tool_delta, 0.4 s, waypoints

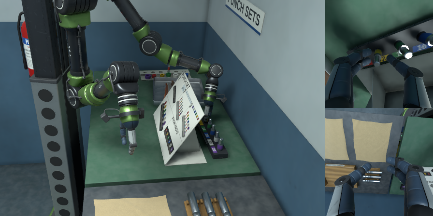R -78 660 841, 0 100 0, -29 0 96, 34, tips 0 -26 146, 12 25 147, -12 25 147. L 268 910 1420, 0 100 4, -28 4 -96, 34, tips 0 26 146, 12 -25 146, -12 -26 146. Base. Camera 1798, 2 52 85, 100 -4 0

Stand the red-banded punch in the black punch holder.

R500500500500500500501t500500500i500500500m500500500 L498495448500500499501t500501500i500500500m500500500 B500500500
